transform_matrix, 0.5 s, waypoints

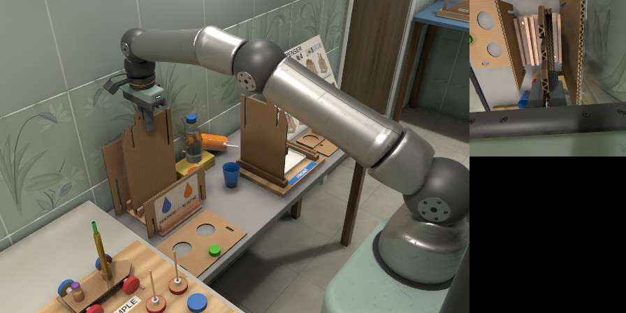R 750 68 281, 2 0 -100, 100 1 2, 5. Base. Camera -72 664 881, 53 -62 -58, -76 -65 0
matrix: -0.011 1.000 0.020 0.750 1.000 0.011 0.001 0.068 0.001 0.020 -1.000 0.281; gripper: 0.005
base: 0.000 0.000 0.000

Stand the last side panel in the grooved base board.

matrix: -0.299 0.954 0.011 0.688 0.954 0.299 0.005 -0.038 0.001 0.012 -1.000 0.432; gripper: 0.000
